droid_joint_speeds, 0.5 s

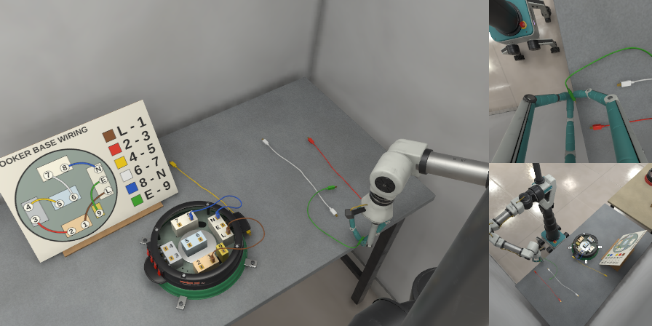R joints 79 93 -96 117 -98 73 -113, 334 -415 23, 0 0 -100, 75 -66 0, 4, tips 0 -7 199, 11 6 200, -6 3 198. Torso joints 361. Base. Camera -43 218 1127, 54 -34 -77, -52 -85 1

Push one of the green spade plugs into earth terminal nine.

[-0.05, 0.04, -0.02, 0.06, -0.05, -0.06, 0.26, 1.00, 0.000, 0.000, 0.000, 0.000, 0.000, 0.000, 0.002, 0.002, 0.000, 0.000, 0.000, 0.000, 0.000]
